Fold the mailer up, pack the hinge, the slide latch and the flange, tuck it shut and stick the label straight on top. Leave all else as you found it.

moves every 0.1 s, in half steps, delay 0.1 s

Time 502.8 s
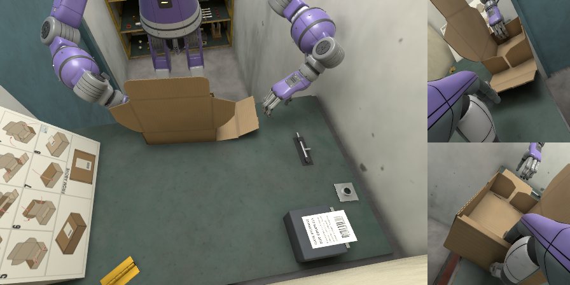C558 R438665375502600500600498499004t516540623i521558624m505559624r488561620e369615431 L552657385492600496591509540073t515496625i521408626m504409625r488409621e561606463

L494530499t500489500i500504500m500502500
L481514498t500499500i500501500m500501500
L466492495t500503500i500502500
L462474495500502500500
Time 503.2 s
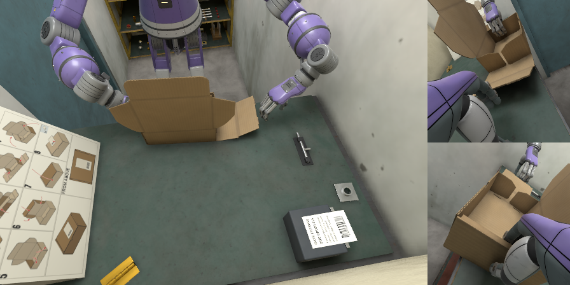C558 R438665375502600500600498499004t516540623i521558624m505559624r488560620e369615431 L548660385492600496591508540067t515493625i521410626m504410625r488410621e560608463

L467464497
L469460496502502500500
L467462497
Rt503529485i499485494m500487493r501495498 L464466495502502498500i501498499
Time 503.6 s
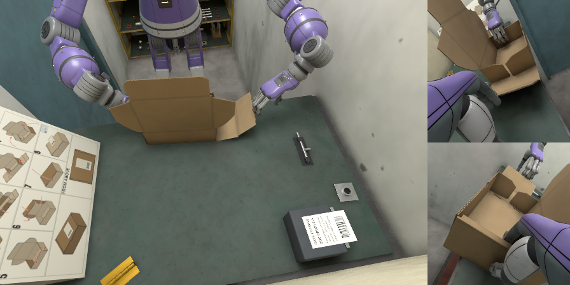C558 R438665375502600500600498499004t516540623i521558624m505559624r488560620e369615431 L542652384493600497592508539069t515496624i520413626m504410625r488410621e561607464

L460466496i502497499e505488497
L458470496502504500500
L458474494i501496500
L454480493500504500500i501497500
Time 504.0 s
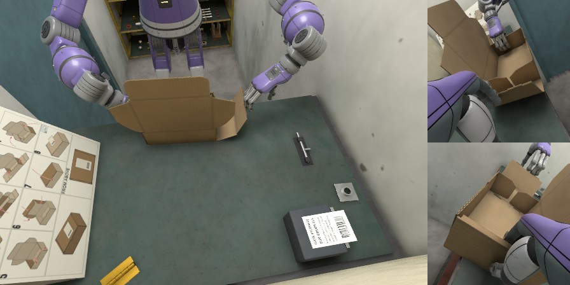C558 R438665376502600500600498499004t516540623i520558624m505559624r488560620e369614431 L534645384494600498593507537069t515496624i521412625m504411625r488410621e561605463

L450484494500506500500
L448492494499508504500
L445498493498508511500
Rm500486492r500495498 L449504492494510520500i500498500
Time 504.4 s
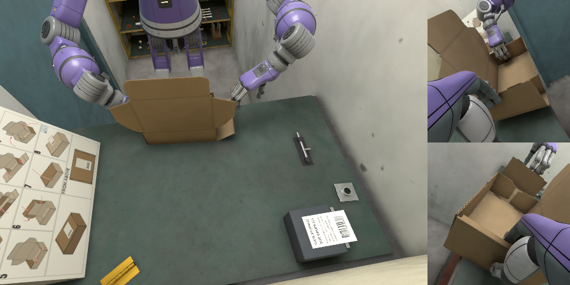C558 R438665376502600500600498499004t516540622i520558624m505559624r488560620e369614431 L523643383490599497594510533070t515496624i522410625m504410625r488410621e559607461

L455508491491512526500
L465512491490514533500i499501500
L470516492491514535500
L472518491491512535500i499501500
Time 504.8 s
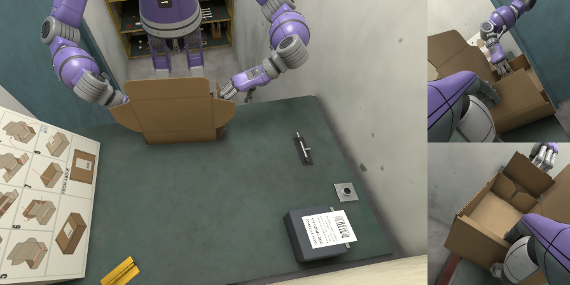C558 R438665376502600500600498500004t516540623i519558624m504559623r488560620e369615431 L514644382469595493592532523070t515496624i521410625m504411625r488410621e554613459

L470518492493510534500
L470522494493508534500
L466526495493508534500
Rt503529486i501486495 L462526493493506534500
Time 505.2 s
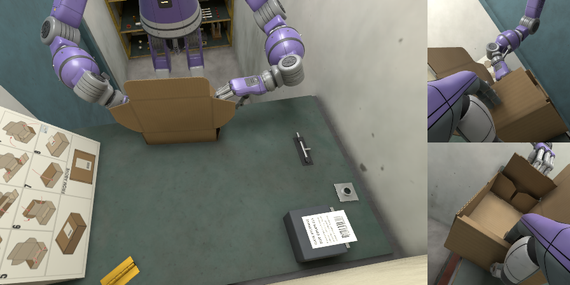C558 R438665376502600500600498500004t516540623i519558624m504559623r488560620e369614431 L507648381446584491582555515070t515496624i520411625m504411625r488410621e547618457

L455524491494508532500i501500501
L451518492497508523500
L445512491497508517500
L460506494
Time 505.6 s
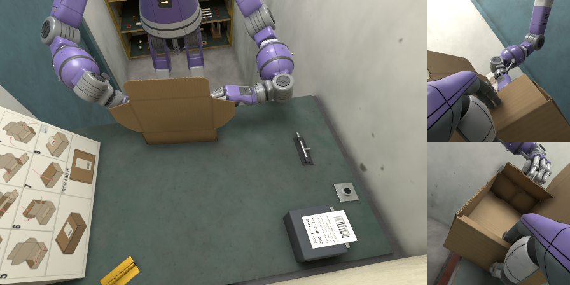C558 R438665375502600500600498499004t516540623i522557624m504559623r488560620e369614431 L497651379431571492571570509070t515496624i521411626m504411625r488410621e538622452

hold
L498502498
L500502498500500500500i500500499
Lt500497500i500498499m500501500r500504500
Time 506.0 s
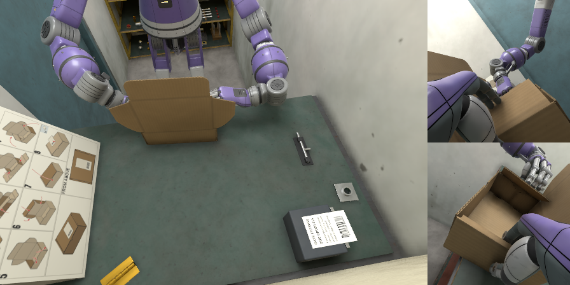C558 R438665375502600500600498499004t516540623i522557624m504559623r488560620e369614431 L495651379430571492570571508070t515496624i521411626m504411625r488410621e537623452

Lt500492500i500501500m500502500
L498502498502500498500
Rm501485491r500495498 L495508495501500485500t500492500i500503500m500504500r500503500
L492512491503502473500t500492500
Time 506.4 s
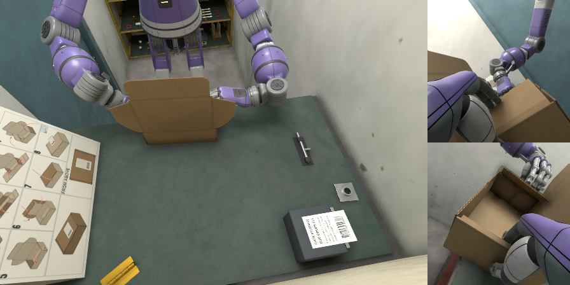C558 R438665376502600500600498499004t516539623i522557624m503559623r488560620e369614431 L494651379432573492573568508067t515494624i521411626m504411625r488414621e537623452

L492514491505502466500i500502500
L491518494505500466500t500493500i500503500m500505500r500503500
L491520494505498464500e518488500
L491522496505500464500t500494500i500503500m500505500r500503500
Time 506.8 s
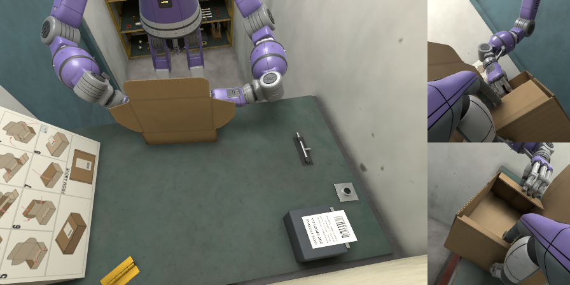C558 R438665376502600500600498499004t516539623i522557624m502558623r487560620e369615431 L494655378451587495587549510060t516489624i521414625m504414625r488418621e540620451

L493522497504500469500t500494500i500503500m500505500r500503500
L495522497503500473500t500494500i500503500m500505500r500503500
L498522498503500477500t500494500i500503500r500503500
L500520498502500479500t500493500i500503500m500504500r500503500
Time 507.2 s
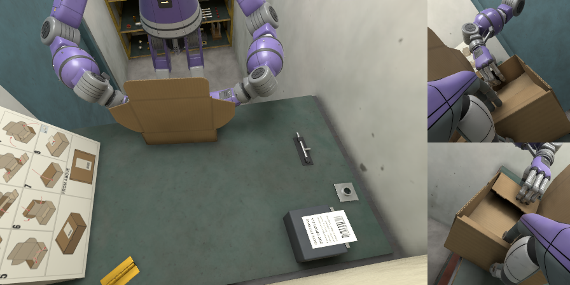C558 R438665376502600500600498500004t516539623i522557624m502558623r487560620e369615431 L494659378470595497595530510052t515485624i521418625m504418625r488421621e542618450

L502518500503500483500i500503500r500503500
Rt502529486m503485491r501494497 L504516499503500485500t500494499i500503500m500504500r500501500
L504516499503500485500t500494499i500504500m500504500r500501500
L504514499503500483500m500505500r500501500
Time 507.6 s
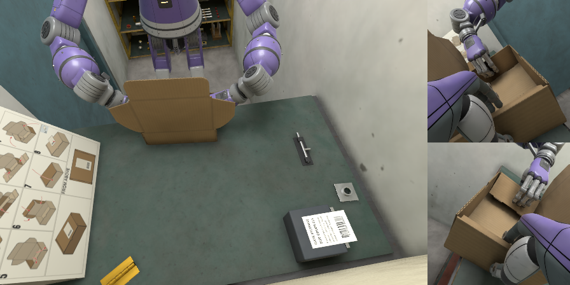C558 R438665375502600500600498499004t516539623i522557624m504558623r488560620e369615431 L495662378481598498598519510043t515480624i521421625m504421625r488423621e542617449

L504512499502500481500t501496500i500503500r500502500
L504510497502500481500t501496500i500503500m500504500r500501500
L504508497502500487500t501496500i500503500m500504500
Lt500496500i500503500m500504500r500501500
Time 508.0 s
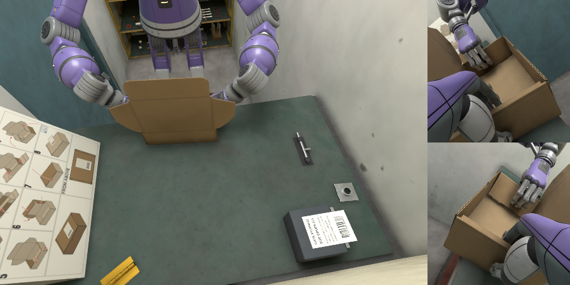C558 R438665375502600500600498499004t516539623i522557624m504558623r488560620e369615431 L495663378493600499599508510036t516476624i521425625m504425625r488424621e542616448

Li500503500m500504500
Lt500495499i500504499m500505499
Lt500493498i500505499m500505499r500501500
Lt500492498m500505499
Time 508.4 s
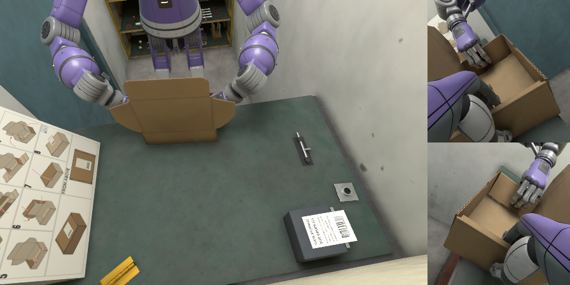C558 R438665375502600500600498499004t516539623i522557624m504558623r488560619e369615431 L496664378493600499599507510031t516474624i521428625m504428625r488425621e542616448

Lt500492498i500504499m500505499r500501500
Lt500491498i500504499m500505499r500501500
L500502500t501490498i500504499m500505499r500502500
L502502500502500498500t501489498i499504500m500505499
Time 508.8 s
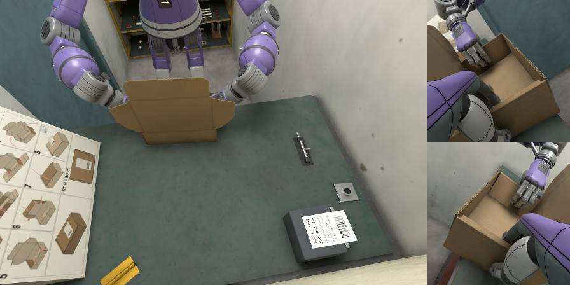C558 R438665375502600500600498499004t516539623i522557624m504558623r488560619e369615431 L496664378493600499599507510027t516473623i521431624m504430625r488426621e542616448

L504502499501500496500t501488497i499505499m500505499r500502500
Lt501487497i500505499m500506499r500502500
L502504500502500498500t501487497i500506499m500506499
L502504500502500498500t501486496i500506499m500507498r500502500
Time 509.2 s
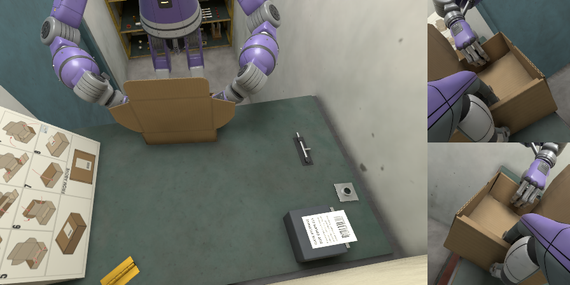C558 R438665375502600500600498499004t516539623i522557624m504558623r488560619e369615431 L497664378495600500599505510021t516469623i521433624m504432625r488429621e542616447

L502504500t501485496i500508499r500502500
Lt501484495i500509498m500508498r500502500
L506502499499498506500t502483495m501509498r500503500
L510502498498498519500t502481494i499510497m501510497
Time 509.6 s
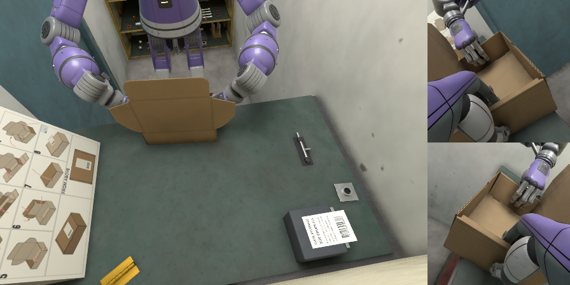C558 R438665375502600500600498499004t516539623i522557624m504558623r488560619e369615431 L497664378495600500599505511020t516468623i521433625m504432625r488431621e542616448

L512502500496500529500t502480493i499511497r500503499
L510502500496500531500t502480493i499512497m500511496r500504499
L510500500496500531500t502480493i500514496m500512496
L510500500496500531500
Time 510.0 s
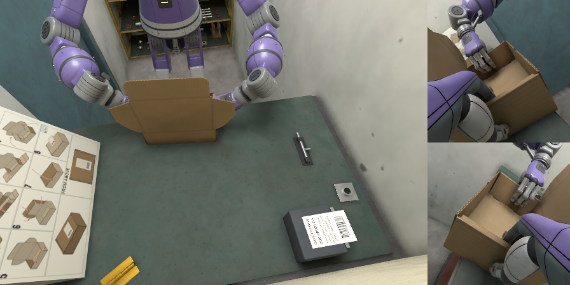C558 R438665375502600500600498499004t516539623i522557624m504558623r488560620e369615431 L498664378474597497596526510017t515465623i521433625m504432626r488431622e542618450

L508498498497498523500t503480492i500515495m500513495r500505499
L504500499498498511500t502479492i499516495m500514495r500506498
L500502498501500494500
L496504499504500479500t502479492i499515495m501512495r500505499
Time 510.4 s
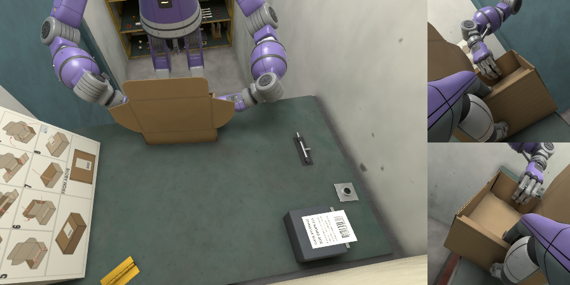C558 R438665375502600500600498499004t516539623i522557624m504558623r488560619e369615431 L499664378467594496594534510008t516462622i520439624m504437625r488434621e541619451

L495506497504500471500t503477490i500514495m501512495
L494508499503500467500t503476489i500514495r500504499
L494510499503498467500t503474488i500514495m500512495
L496514499504498469500t503473487i499515494r500504499
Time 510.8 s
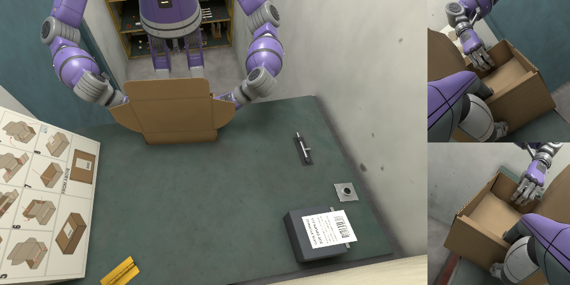C558 R438665375502600500600498499004t516539623i522557624m504558623r488560619e369615431 L499664378488599498599512510007t516462623i521441624m504440624r487437620e543617449

L498516498503500477500t503471486r501503500
Lt504469485
Lt504470484i500513495m501510496r500502500
Lt504469484r500503499
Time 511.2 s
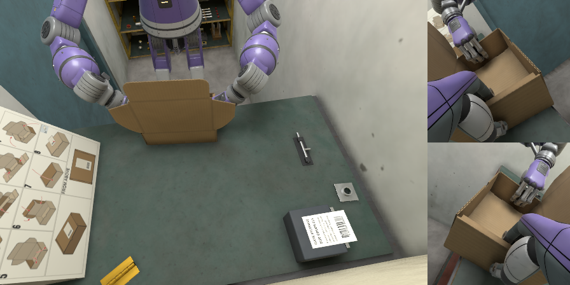C558 R438665375502600500600498499004t516539623i522557624m504558623r488560619e369615431 L499665378498600499599502510003t516460622i520442623m504441624r488439620e542616448

Lt504469483i500515494m501511495
Rt503529486i498487495
hold
L498512500503498495500
L498514500503498493500
L498516500502500491500
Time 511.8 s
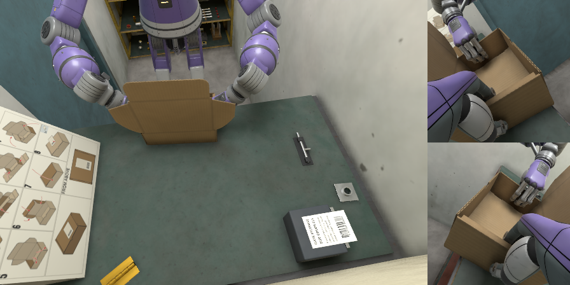C558 R438665375502600500600498499004t516539623i520557624m504558623r488560619e369615431 L499665378500600499599500511003t516460622i522443623m504441624r488439620e542615447

L498518500502500489500
L498520502502500491500
L498518502503500495500
L500518502t504467482i498516493m500510497
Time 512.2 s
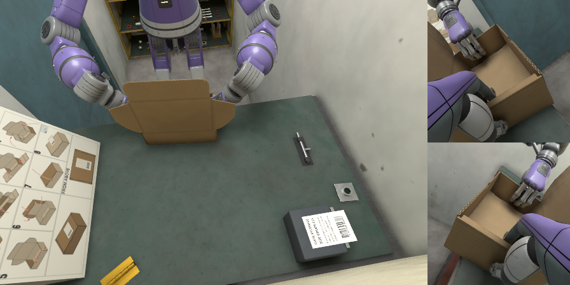C558 R438665375502600500600498499004t516539623i520557624m504558623r488560619e369615431 L499665378505600499599496511003t516461622i522443623m504441623r488440620e542615446

hold
hold
R503510483500498500500 L502516491502496500500
R505508464500496500500 L504514479502492500500
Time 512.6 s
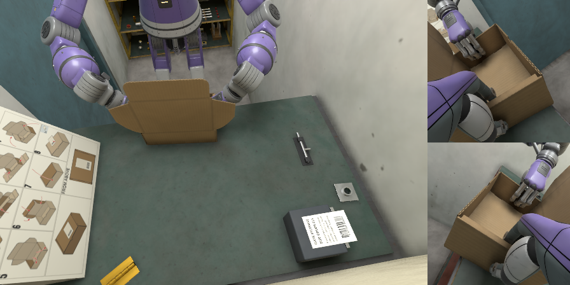C558 R438665375502600500600498500004t516539623i520557624m504558623r488559619e370614430 L499665377505600500599495511003t516461622i522443623m504441624r488440620e542615446

R506508452500494500500 L506512470502492498500
R510506449500492500500i500488495 L508510468502492498500
R510504449500492500500 L506508470502490500500
R508504451500492500500 L506506470502490500500
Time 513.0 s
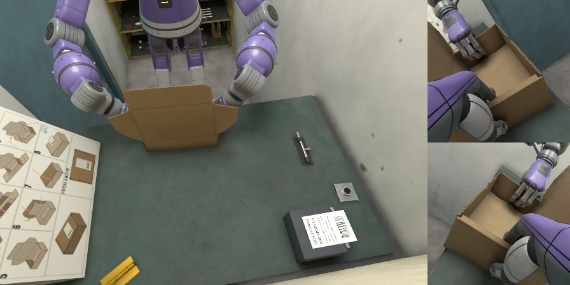C558 R439664366502600501600498506004t516539623i520557624m504558623r488559619e378612423 L500665372505600501598495517003t516461622i522443623m504441624r488440620e539614443

R508502451498494500500 L506504470502490500500
R509502455498494500500 L505502473500492500500
R507502472 L505502483
L503502493500498498500
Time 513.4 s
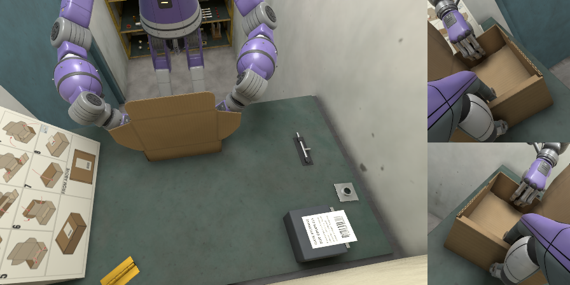C558 R440664357501600501599499511004t516539623i520557624m504558623r488559619e387607417 L501664367505600501598495522003t516461622i522443624m504441624r488439620e537613440

L500502500
R500502500
hold
hold
R500502502
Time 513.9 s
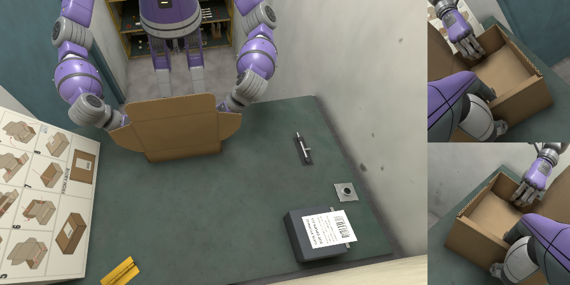C558 R440664357501600501599499511004t516539623i520557624m504558623r488560619e388607417 L501664367505600501597495522003t516460622i522443624m504441624r488439620e537612439

R501502504 L500504502
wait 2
R502502500
hold
R502502500500500498500t501515494i500494498m500492496r500497499 Lt502483493i498508497m501506498r500501500
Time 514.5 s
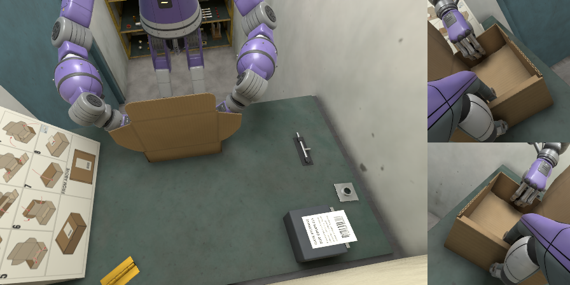C558 R440664358501600501599499511004t516539623i520557624m504558623r488559619e387608417 L501664367505600501597495522003t516461622i522443624m504441624r488439620e537612440

Rt500501500i500500501m500499500r500499500 Lt501500500i500501500m500501500r500501500
Rt500499500i500501500m500501500r500501500 Lt500501500i500499500m500499500r500499500
Rt500499500i500502500m500502500r500502500 L500504500t500501500i501498500m500498500r500498500
R500502500t500499499i500502499m500502499r500503500 Lt500501499i501498500m500497500r500497500
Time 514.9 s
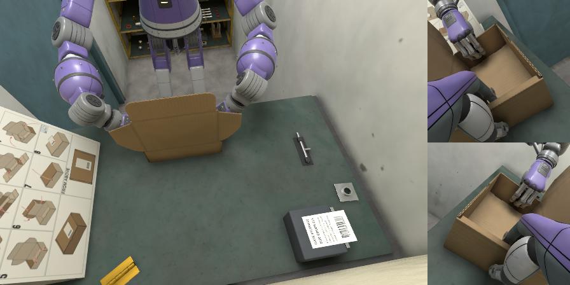C558 R441664358502600500599498511008t516536624i520559625m504560623r488560620e387608417 L501665367505600501597495522008t516463623i522441624m504440625r488438620e537612440

Rt500498500i500503500m500503500r500503500 Lt500502500i501497500m500497500r500497500
Rt500489500i500509500m500509501r500510501 Lt500511500i500490501m500492500r500491500
Rt500486501i500509501m500510502 Lt500511501i499489501r500493501
Rt500490501m500506502r500507501 Lt499509501i498493501r500496501
